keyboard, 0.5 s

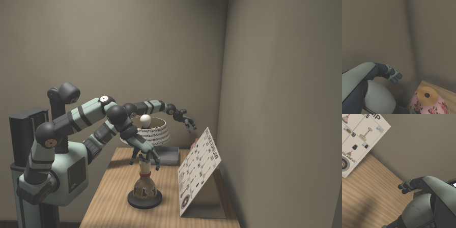R -80 451 916, 0 100 0, 97 0 -26, 81, tips 13 -11 103, 20 89 104, 5 90 105, -9 33 56. L 154 581 1696, 49 82 -28, -50 0 -87, 64, tips 13 -1 104, 20 -78 105, 5 -78 105, -8 -34 55. Base. Camera 1457, 1 27 96, 100 -3 0

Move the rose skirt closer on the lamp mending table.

L> d33 f43 s14 x3 index 0 1 0 middle 0 1 0
